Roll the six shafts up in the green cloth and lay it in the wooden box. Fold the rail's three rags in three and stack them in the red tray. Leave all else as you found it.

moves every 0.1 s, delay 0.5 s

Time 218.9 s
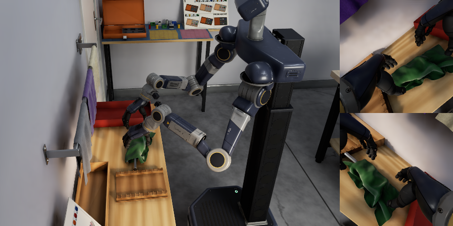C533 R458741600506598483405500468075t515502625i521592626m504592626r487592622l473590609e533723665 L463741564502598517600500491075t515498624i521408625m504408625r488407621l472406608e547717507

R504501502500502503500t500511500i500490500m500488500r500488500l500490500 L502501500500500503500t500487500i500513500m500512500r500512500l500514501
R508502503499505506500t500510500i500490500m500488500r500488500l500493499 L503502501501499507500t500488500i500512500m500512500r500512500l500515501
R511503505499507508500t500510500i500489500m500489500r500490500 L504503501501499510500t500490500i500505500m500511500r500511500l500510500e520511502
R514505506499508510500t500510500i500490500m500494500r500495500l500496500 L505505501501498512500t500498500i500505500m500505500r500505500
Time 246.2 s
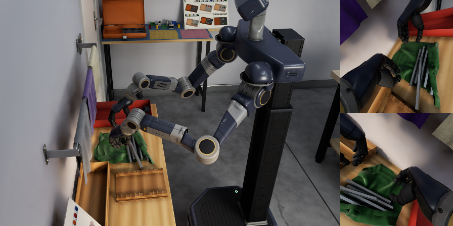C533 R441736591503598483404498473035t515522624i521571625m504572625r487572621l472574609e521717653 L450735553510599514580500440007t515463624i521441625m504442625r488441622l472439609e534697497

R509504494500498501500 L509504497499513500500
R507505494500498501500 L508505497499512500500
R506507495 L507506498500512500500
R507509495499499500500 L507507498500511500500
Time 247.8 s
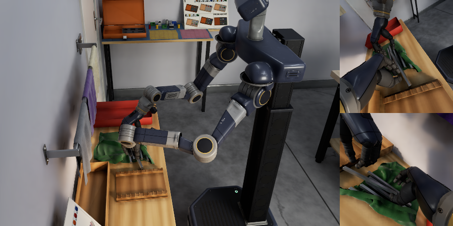C533 R453747581500599484406495465035t515522624i521571625m504572625r487572621l472574609e530723652 L463745547515599504523500403008t515465625i521442625m504442625r488441622l472439609e532696499

R501506500501500500500
R501509500502500501500
R501511500502500501500
R502513501502500501500
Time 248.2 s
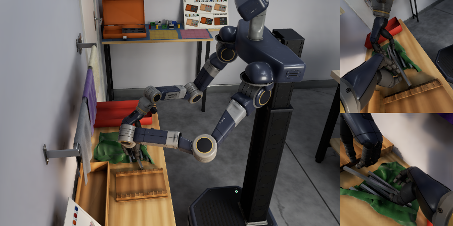C533 R453748581500599484407495465035t515522624i521571625m504572625r487572621l472574609e530723652 L463745547515599504523500403008t515465625i521442625m504442625r488441622l472439609e531696500

R502511500502500501500
R501508500
R501505500501500500500
hold
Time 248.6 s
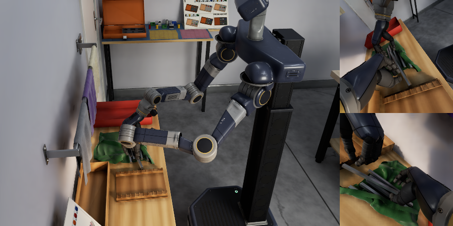C533 R453752581500599486407495465035t515522624i521571625m504572625r487572621l472574609e531724652 L463745547515599504523500403008t515465625i521442625m504442625r488441622l472439609e532697499

hold
hold
Rt500504500i500496500m500496500r500496500l500495500 L501499501
hold
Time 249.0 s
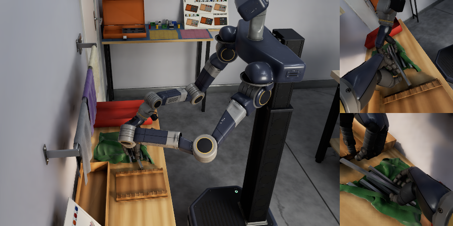C533 R453756581499599488407495465035t515522624i521571625m504572625r487572621l472574609e532724651 L463745547515599504523500403008t515465625i521442625m504442625r488441622l472439609e532697499

Ri500495500m500496500r500496500l500495500
Rt500503500i500495500m500496500r500496500l500495500
Ri500495500m500496500r500496500l500495500
Rt500503500i500495500m500496500r500496500l500495500
Rt500503500i500495500m500496500r500496500l501495500
Rt500503500i500495500m500496500r500496500l501495500
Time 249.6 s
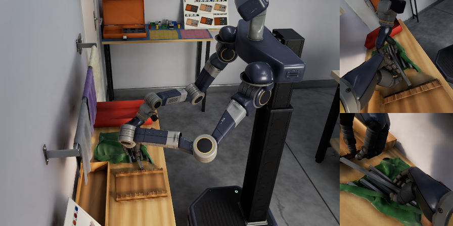C533 R453756581499599488407495465028t515525624i521568625m504568625r487568621l472570609e532724651 L463745547515599504523500403008t515465625i521442625m504442625r488441622l472439609e532697499

Rt500503500i500495500m500496500r500496500l500495500
Rt500503500i500495500m500496500r500496500l500495500
Rt500504500i500495500m500495500r500496500l500495500
Rt500499500i500500499m500495500r500495500l500495500
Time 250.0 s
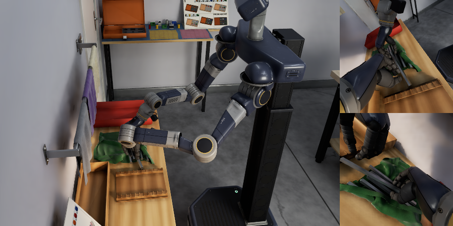C533 R453756581499599488407495465020t515528624i521562625m504563625r487564621l472564609e532724651 L463745547515599504523500403008t515465625i521442625m504442625r488441622l472439609e532697499

Rm500495500r500495500
Rt500505499i500496499m500500499r500494500l500497500
Rt500511498i500493499
Rr500499500
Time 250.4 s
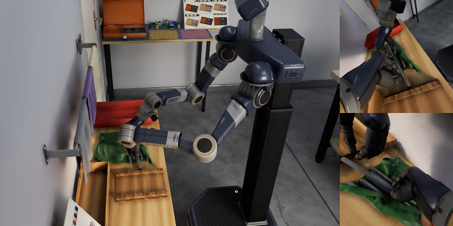C533 R453756581499599488407495465012t515531624i521557626m504558625r487558621l472557609e532724651 L463745547515599504523500403008t515465625i521442625m504442625r488441622l472439609e532697499

Rt500509498i499495499m500499500r501498499
R500500502t500508498
R499500505i499495498
R498500509
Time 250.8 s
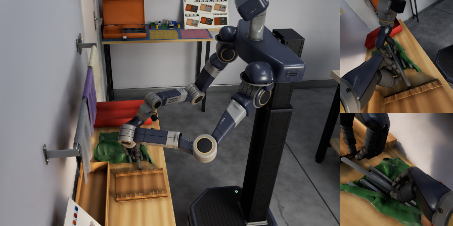C533 R453755581499599488407495465011t515530624i521555625m504556625r487553622l472552609e532724651 L463745547515599504523500403008t515465625i521442625m504442625r488441622l472439609e532697499

R497499512
R497499514
R497499515
R496499515500501501500
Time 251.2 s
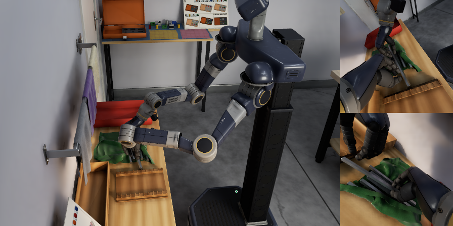C533 R453755581499599488407495465009t515531625i521555626m504556625r488553622l472552609e532724652 L463745547515599504523500403008t515465625i521442625m504442625r488441622l472439609e532697499

R496499516500502501500
R495499517500502500500
R495499518500502500500
R496499518500503500500t500508498i500494498m500499499l500499500
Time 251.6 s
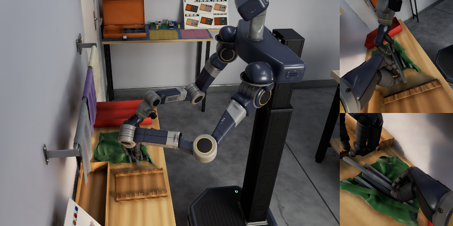C533 R452755586499599488407495465008t516532624i521555626m504556625r488552622l472552609e533725653 L463745547515599504523500403008t515465625i521442625m504442625r488441622l472439609e532697499

R497499517500503500500
R497499515500503500500
R497500513500503500500
R498500511
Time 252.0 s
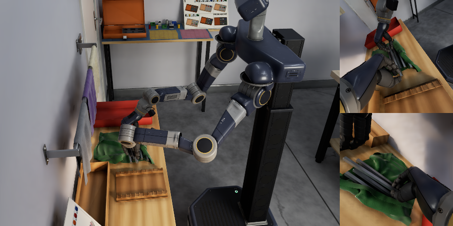C533 R449755593498599488406495467007t515533624i521554625m504556625r488552622l472552609e535726655 L463745547515599504523500403008t515465625i521442625m504442625r488441622l472439609e532697499

R498500508500501500500
R499500505500501500500
hold
R501500501
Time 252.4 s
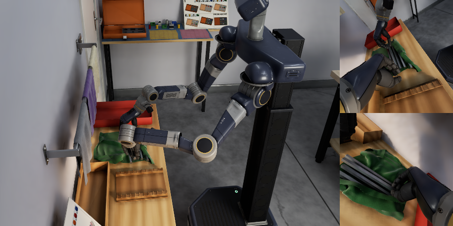C533 R447755600498599488404494471006t516533624i521553625m504555624r488552622l472551609e536726657 L463745547515599504523500403008t515465625i521442625m504442625r488441622l472439609e532697499

hold
hold
Rt500505499i500496499r500499500 L501502500
Rt500502500i500499500 L501506500
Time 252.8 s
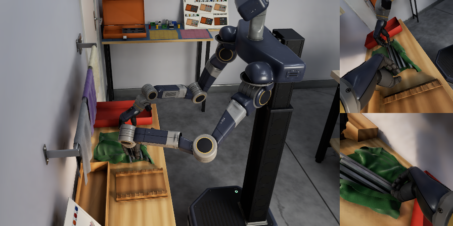C533 R446755602498599488404495473006t516533624i521553625m504555624r488552622l472551609e536726657 L463745547515599504523500403008t515465625i521442625m504442625r488441622l472439609e532697499

Rt500499500i500501500m500501500r500501500l500501500 L501510500
Rt500498500i500502500m500503500r500502500l500503500 L500513500
R501499501t500497499i500503499m500504500r500504500l500504500 L500515500
R501496501t500495500i500504500m500505500r500505500l500505500 L500516500
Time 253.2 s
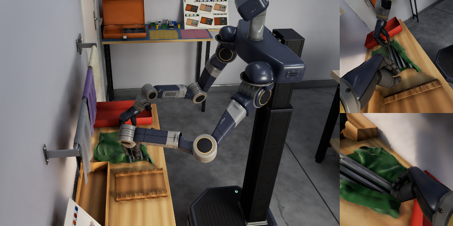C533 R446755602498599488404495473006t516533624i521553625m504555624r488552622l472551609e536726657 L463745547515599504523500403008t515465625i521442625m504442625r488441622l472439609e532697500

R501492500t500488500i500515500m500513501r500516500l500519500 L501515499
R501490500t500491500i500515500m500513501r500513500l500518500 L501512500
R502489500 L500509504
R502489500r500506500l501506500 L499507507
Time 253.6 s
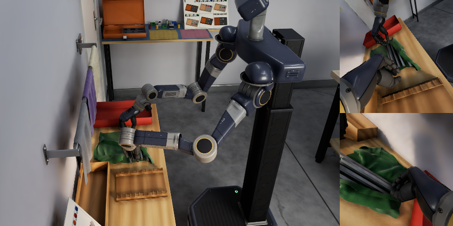C533 R446755602498599488404495473009t516532624i522555626m504557624r488554622l472553609e536726657 L463750547516599504523500403008t515465625i521442625m504442625r488441622l472439609e532699501

R502491500 L499503509
R502492500 L499500511
R502494501 L499500513
R503495501 L498500513
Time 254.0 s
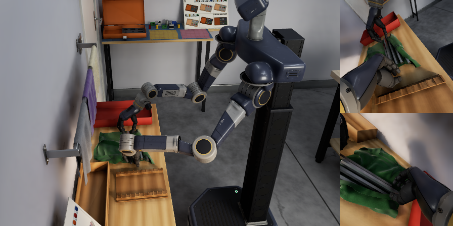C533 R446752603498599488404495473033t515522624i522570625m504570625r488568622l472571609e535726657 L462757547516599504523500403008t515465625i521442625m504442625r488441622l472439609e532700503

R506496500499499500500e500499504 L498499512
R508497500499498500500 L499499511
R509497500499498500500 L500499509m500499501
R509497500499498499500 L500499506
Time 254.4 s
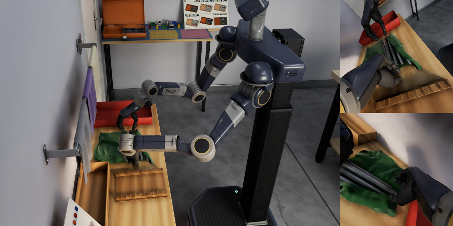C533 R447748602498599488404494473036t516521624i522572625m504572625r488573622l473574610e535725657 L461758551515599504523500403008t515465625i521442625m504442625r488441622l472439609e530701506

R510497499499497499500 L502499500m500498501
R510497499499497500500 L503499493
R510498500499498500500 L505498487m500499500e503498492
R510498500498498499500 L507497485m500501499e505498490
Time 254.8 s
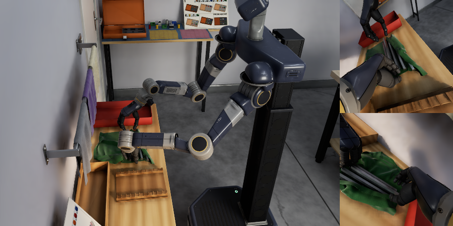C533 R449747602498599487404494471036t516521624i522572625m504572625r488573622l473574610e536726659 L460758556515599504523500403008t515465625i521442625m504443625r488441622l472439609e529700508

R509498499498498499500 L508497486e506500491
R507498499499498500500 L509498489
R505499500 L511499493
R504499500 L513500497
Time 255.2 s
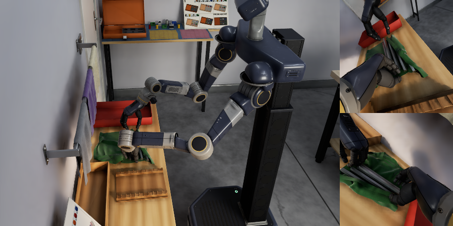C533 R453746602499599485406494468036t516521624i522572625m504572625r488573622l473574610e539727659 L461758555515599504523500403009t515465625i521442625m504441626r488441622l472439609e530700506

L516500500
L517499501
R501500501 L515500501
L510500500
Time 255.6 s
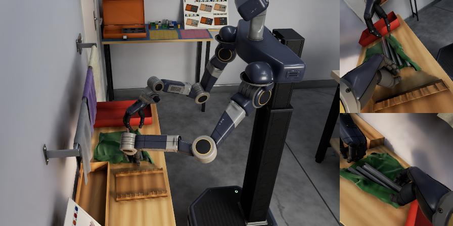C533 R456745602500599483406494465036t516521624i522572625m504572625r488573622l473574610e541728659 L464757549515599504523500403008t515465625i521442625m504442625r488441622l472439609e534701502

L505500503
L502500505
L500499509
L499499511
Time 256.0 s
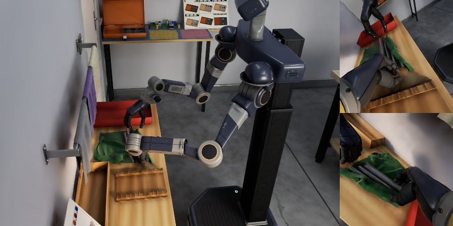C533 R457745602500599483406494465036t516521624i522572625m504572625r488573622l473574610e541728659 L470757549515599504523500403008t515465625i521442625m504442625r488441622l472439609e539705499

L498499512
R501499500 L498500512
L499500510
L500499506
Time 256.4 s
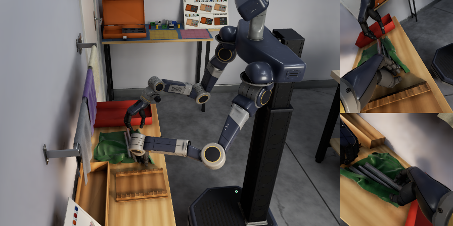C533 R457745602500599483406494465036t516521624i522572625m504572625r488573622l473574610e541728659 L472757550515599504523500403008t515465625i521442625m504442625r488441622l472439609e540706500

L502497499m500499501e498496497
L503496492
L504495488
L504495489
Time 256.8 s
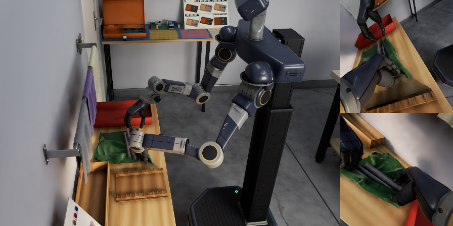C533 R457745602500599483406494465036t516521624i522572625m504572625r488573622l473574610e541728659 L471757555515599504523500403008t515465625i521442625m504442625r488441622l472439609e538706502

L503497493
hold
hold
hold
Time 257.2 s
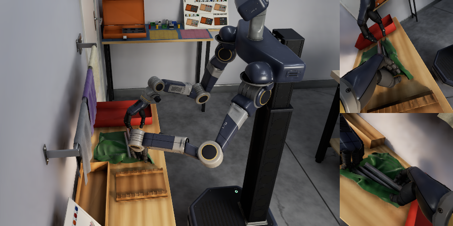C533 R457745602500599483406494465036t516521624i522572625m504572625r488573622l473574610e541728659 L471756554515599503523500403008t515465625i521442625m504441626r488441622l472439609e539705500

hold
Rt499504500i499497500m500496500r500495500l500497500 L501499501500499500500t500504500i500496500m500497500r500497500l500496500
Rt499505500i499496500 L501498501500496500500t500510500i500490500m500490500r500491500l500492500
Ri500496500l500497500 L502496501501493500500l500491500
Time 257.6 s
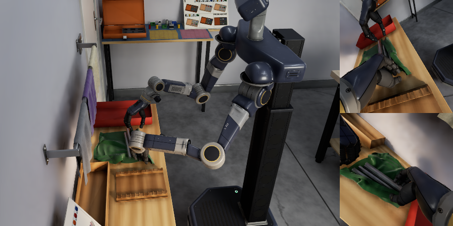C533 R457745602500599483406494465036t516521624i522572625m504572625r488573622l473574610e541728659 L472756551515599504523500403008t515465625i521442625m504441626r488441622l472439609e540705499

Rt500502500i500499500m501500500l500498500 L503496501501491501500r500494500
Rt501506499i500498500m500499500 L504495500500488501500
Rt501500500i500500501m500500501 L504494501501485500500
Rt500503500i500497500m500498500 L504494501501483500500
Rt500500501i500499500m500499500 L504495501501483501500e518508495
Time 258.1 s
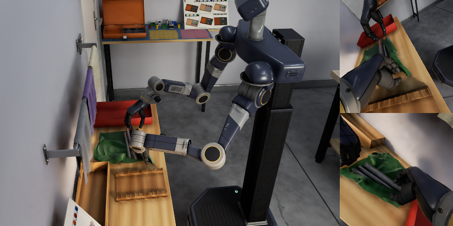C533 R457745602500599483406494465029t515525624i521569625m504568625r488568622l473572610e541728659 L472755552515599505527500404021t515471625i521435625m504435626r488435622l472433609e540705499

Rt500499501i500500499 L504495501501483501500
Ri500501500 L505495501501483501500
Ri500501500 L504495501501482501500
L504495502500482501500
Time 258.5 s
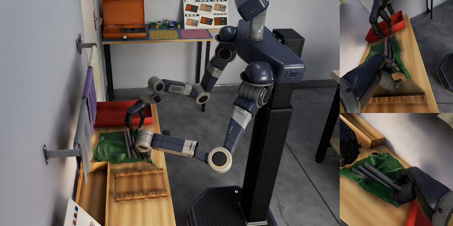C533 R457745602500599483406494465025t515528624i521567626m504568626r488568622l473570610e541728659 L473753552513599509549502413028t515474625i521432625m504431626r488431622l472430609e548710497

L504496502500483500500
L504497502501483501500
L504498501501483501500
L504499502500483501500e513509508
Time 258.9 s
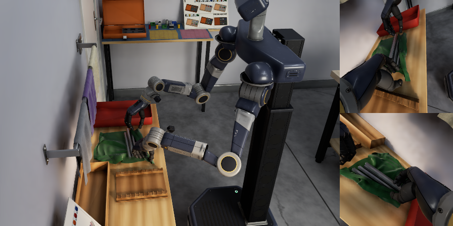C533 R457745602500599483406494465025t515527625i521567625m504567625r488568622l473570610e541728659 L475751552509599514570504429028t515474625i521432625m504431626r488431622l472429609e557714496

L503500502500483501500
L503500502500483501500
L504501502500482502500
R501500501 L504502502500482502500
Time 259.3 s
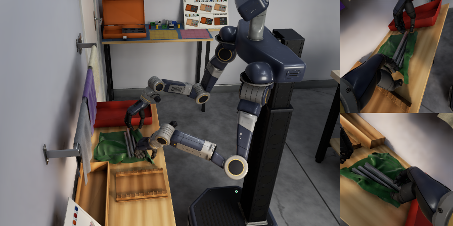C533 R457745602500599483406494465025t515527625i521567625m504567625r488568622l473570610e541728659 L476750553504599516586505450028t515474625i521432625m504431626r488431622l472429609e564719499

R501502500 L503502502500483502500
R501503500500501500500 L502502502500483502500
R502505500 L503502503500483502500e509510521
R502506500501502500500 L503503503500484502500
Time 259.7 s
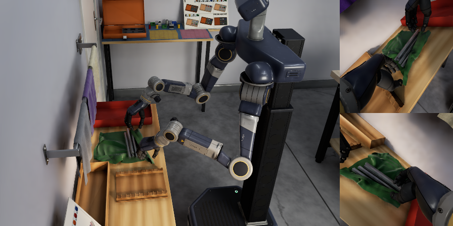C533 R457745602500599484406494465025t515527625i521567625m504567625r488568622l473570610e541728659 L476750554497599517596507474028t515474625i521432625m504431626r488431622l472429609e570724506

R502507500 L503502502499485502500
R502507500501502501500 L503503501499486501500
R502507501 L502504501500489501500
R501507500500502500500 L501504500500491501500
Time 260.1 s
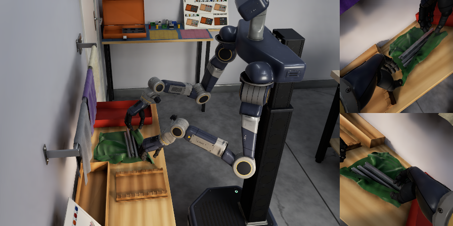C533 R457747602500599484406495466025t515527625i521567625m504567625r488568622l473570610e542728658 L477751555490598516600510500028t515474625i521432625m504431626r488431622l472429609e576730516

R500507500 L501505500500493500500
R501506500500501500500 L502506501500494500500
R501506500 L501507500500494500500
R501507500 L501507501500495500500
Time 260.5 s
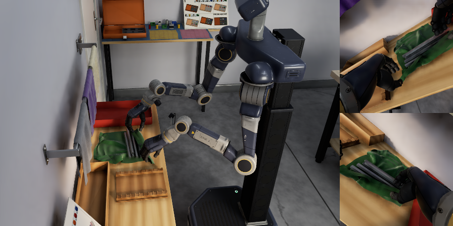C533 R457750602499599485405494469025t515527625i521567625m504567625r488568622l473570610e544729658 L477752555485598513597512521028t515474625i521432625m504431626r488431622l472429609e579733525

R501506500500501500500 L501508500499496500500
R501505500 L501507500500497500500
R501504500 L501505500500498500500
R501503500m500501500 L502504500500498500500
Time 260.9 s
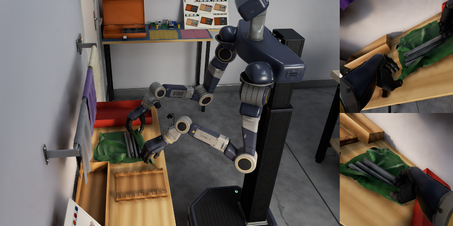C533 R457753602499599485405495470025t515527625i521567625m504567625r488568622l473570610e545730657 L477755555484598512594512531028t515474625i521432625m504431626r488431622l472429609e580733528

hold
L501501500
hold
Rm500501501 Lt501502500
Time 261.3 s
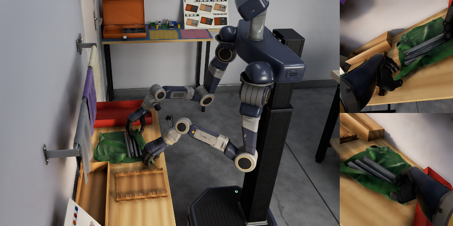C533 R457755602499599485404494471025t515527625i521567625m504566625r488568622l473570610e546730657 L477758555484598511593512535028t515474625i521432625m504431626r488431622l472429609e581734530

Rt500504500i500497500m500498501r500496500l500496500 Lt501497500i500503500m500504499r500504500l500504500
Rt500506499i500496500m500496500r500494500l500495500 L500501500t500495500i500505500m500506499r500506500l500505500
R501503500t500506500i500495500m500495500r500494500l500495500 L500502500t500496500i500505500l501505500
Rt500505500i500495500m500495500r500494500l500494499 Lt500496500i500505500m500505500r500506500l501506500
Ri500495500m500497501r500494500l500494499 Lt500496500i500505500m500504500r500506500l500505500
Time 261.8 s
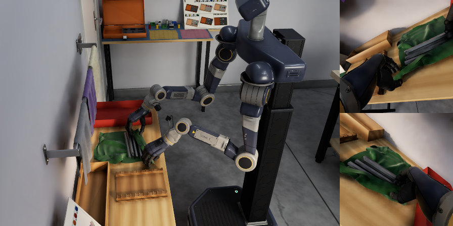C533 R457755602498599485404494471025t515527625i521567625m504567625r488568622l473570610e546730657 L478759555483598510592512536027t515474624i521432625m504431626r488431622l472429609e581734530

Rt499504500i500495500m500496500r500494500l500494500 Lt500496500i500505500m500504500r500506500l500505500
Rt499504500i500495500m500495500r500494500l500496500 Lt500495500i500506500m500504500r500506500l500505500
Rt499503500i500495500m500495500r500494499l500495500 Lt500495500i500506500m500504500r500506500l500505500
Rt500504500i500495500m500496500r500494499l500495500 Lt500495500i500506500m500504500r500506500l500505500
